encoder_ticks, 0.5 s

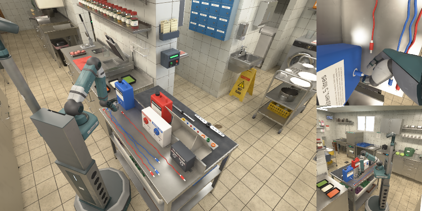R joints -2 53 132 -45 161, 534 15 75, 94 23 -25, -19 -27 -94, 17, tips 15 25 124, 15 69 126, 6 44 74. Torso joints 812. Base. Camera -549 -802 1138, 72 26 -64, 34 -94 1
2023,2651,3555,1535,3877,17,15,25,124,15,69,126,6,44,74,812,0,0,2048

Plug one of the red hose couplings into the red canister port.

2027,2595,3622,1525,3880,17,16,25,124,15,69,125,6,44,74,812,0,0,2048
